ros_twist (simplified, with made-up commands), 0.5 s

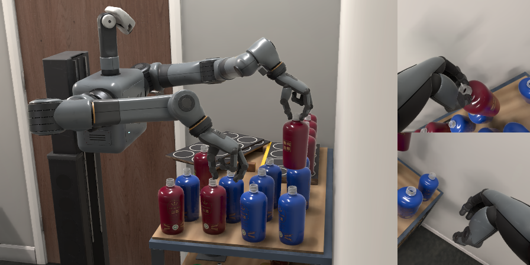R 522 -410 275, 0 0 -100, 100 0 0, 40, tips 17 18 124, 26 75 125, 6 75 124, -13 40 67. L 688 -94 357, 0 -1 -100, -100 -5 0, 16, tips 17 -31 123, 25 -64 124, 6 -62 124, -14 -42 56. Base. Camera 756 -1727 803, -22 93 -29, 98 22 -3

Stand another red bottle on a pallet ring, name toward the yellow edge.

right_twist: {linear: {x: 0.000, y: 0.000, z: 0.000}, angular: {x: 0.00, y: 0.00, z: 0.00}}
right_gripper: {position: 0.040}
right_thumb: {thumb_x: 0.000, thumb_y: 0.000, thumb_z: 0.000}
right_index: {index_x: 0.000, index_y: 0.000, index_z: 0.000}
right_middle: {middle_x: 0.000, middle_y: 0.000, middle_z: 0.000}
right_ring: {ring_x: 0.000, ring_y: 0.000, ring_z: 0.000}
left_twist: {linear: {x: -0.088, y: 0.229, z: 0.068}, angular: {x: 0.01, y: 0.00, z: 0.98}}
left_gripper: {position: 0.001}
left_thumb: {thumb_x: 0.000, thumb_y: 0.000, thumb_z: 0.000}
left_index: {index_x: 0.000, index_y: 0.000, index_z: 0.000}
left_middle: {middle_x: 0.000, middle_y: 0.000, middle_z: 0.000}
left_ring: {ring_x: 0.000, ring_y: 0.000, ring_z: 0.000}
cmd_vel: {linear: {x: 0.000, y: 0.000}, angular: {z: 0.000}}
